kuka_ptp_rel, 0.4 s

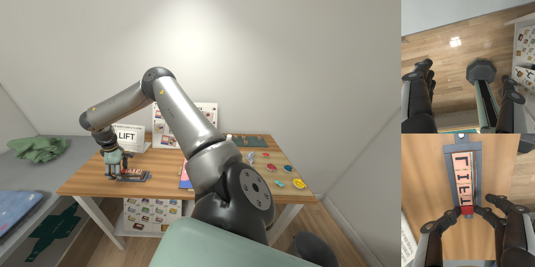R joints -56 143 31 84 -57 28 25, 598 -393 48, 1 -3 -100, -29 96 -3, 21, tips 0 -21 145, 23 41 147, 0 17 147, -23 41 147. L joints 144 30 -136 90 -78 44 -134, 552 278 263, 0 0 -100, 0 -100 0, 126, tips 0 76 145, 23 -74 147, 0 -74 147, -23 -74 147. Torso joints 670. Base. Head -71 33. Camera 84 -85 567, 27 -79 -55, -95 -32 0

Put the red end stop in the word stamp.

R: GRIP(28.0)
R: SET_thumb({thumb_x 0.0, thumb_y -8.7, thumb_z 0.5})
R: SET_middle({middle_x 0.0, middle_y 7.0, middle_z 0.7})
